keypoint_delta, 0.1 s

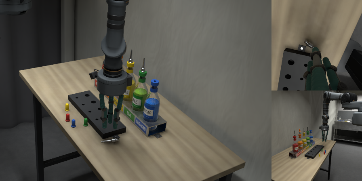R -23 793 1158, 1 100 0, 3 0 -100, 27. Camera 883, 4 49 87, 100 -9 0

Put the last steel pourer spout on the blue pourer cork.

R500509500500500500500500500
